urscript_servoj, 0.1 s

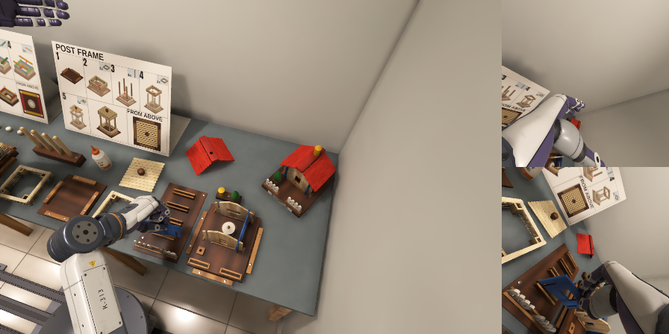R joints 8 40 -41 132 -5 -84 23, 440 -206 109, 22 -40 -89, 93 36 6, 1, tips 15 37 124, 24 52 126, 6 54 125, -10 41 63, -21 39 57. L joints 51 25 -20 123 52 -71 119, 547 37 542, 18 -98 2, -93 -17 33, 96, tips 15 12 123, 21 -106 124, 4 -106 125, -13 -107 122, -28 -104 102. Torso joints 771. Base. Camera 328 -521 766, 49 26 -83, 51 -86 3
servoj([0.1477, 0.6947, -0.7121, 2.3056, -0.0955, -1.4607, 0.4082]) # right
rq_move(252) # right
set_thumb([0.015, 0.037, 0.124]) # right
set_index([0.024, 0.052, 0.126]) # right
set_middle([0.006, 0.054, 0.125]) # right
set_ring([-0.010, 0.041, 0.063]) # right
set_little([-0.021, 0.039, 0.057]) # right
servoj([0.8975, 0.4376, -0.3503, 2.1440, 0.9097, -1.2447, 2.0775]) # left
rq_move(0) # left
set_thumb([0.015, 0.012, 0.123]) # left
set_index([0.021, -0.106, 0.124]) # left
set_middle([0.004, -0.106, 0.125]) # left
set_ring([-0.013, -0.107, 0.122]) # left
set_little([-0.028, -0.104, 0.102]) # left
set_torso([0.771])
set_base([0.000, 0.000, 0.0000])

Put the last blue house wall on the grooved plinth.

servoj([0.1711, 0.8260, -0.6643, 2.3234, 0.0942, -1.2989, 0.3067]) # right
rq_move(255) # right
set_thumb([0.015, 0.039, 0.123]) # right
set_index([0.023, 0.051, 0.125]) # right
set_middle([0.006, 0.053, 0.125]) # right
set_base([0.000, 0.000, 0.0003])
